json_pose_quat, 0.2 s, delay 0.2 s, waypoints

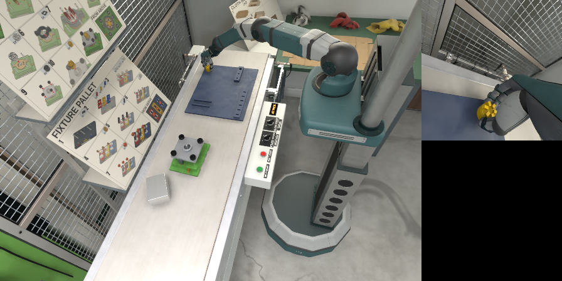R 708 -385 28, 0 0 -100, 85 -53 0, 25, tips 14 25 124, 25 64 126, 6 65 125. Base. Camera 157 843 1077, 28 -54 -79, -94 -31 -12
{"arm": {"position": [0.708, -0.385, 0.028], "rotation": [0.002, -0.875, -0.484, -0.001], "gripper": 0.025, "thumb": [0.014, 0.025, 0.124], "index": [0.025, 0.064, 0.126], "middle": [0.006, 0.065, 0.125]}, "base": [0.000, 0.000, 0.000]}

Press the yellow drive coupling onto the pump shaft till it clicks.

{"arm": {"position": [0.705, -0.376, 0.058], "rotation": [0.002, -0.875, -0.483, 0.000], "gripper": 0.010, "thumb": [0.018, 0.054, 0.114], "index": [0.021, 0.047, 0.120], "middle": [0.006, 0.052, 0.120]}, "base": [0.000, 0.000, 0.001]}
